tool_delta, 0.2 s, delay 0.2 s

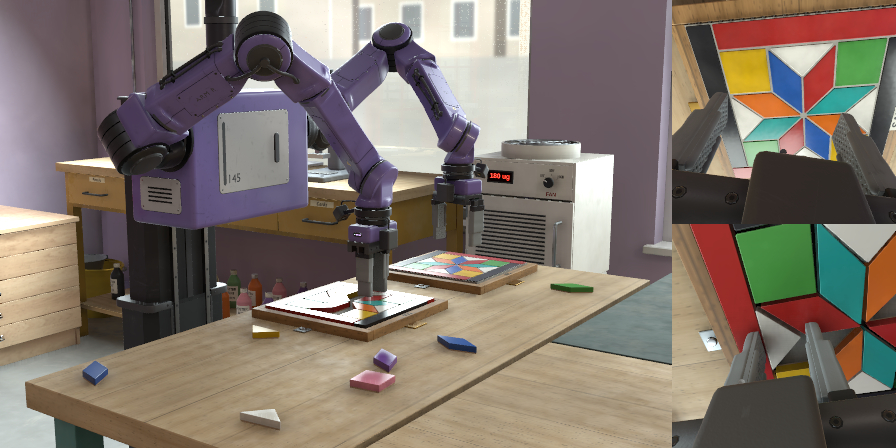R 65 411 1658, -1 100 0, -61 0 -79, 37. L 249 354 1862, 0 100 0, -60 0 80, 94. Base. Camera 445, 0 17 99, 100 1 0

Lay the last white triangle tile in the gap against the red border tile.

R505515481 L500500500 B500500500
